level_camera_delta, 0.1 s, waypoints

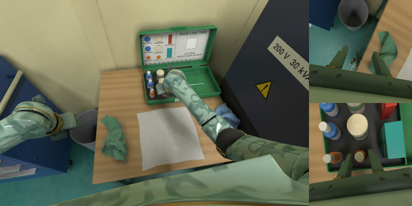R 54 594 471, -11 88 45, 97 0 24, 38. L -324 501 222, -13 94 33, 94 1 34, 60. Base. Head -11 56. Camera 660, 0 83 56, 100 0 0

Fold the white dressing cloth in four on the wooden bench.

R501496499501501501500 L508502497499506500497 B500500500 E505499
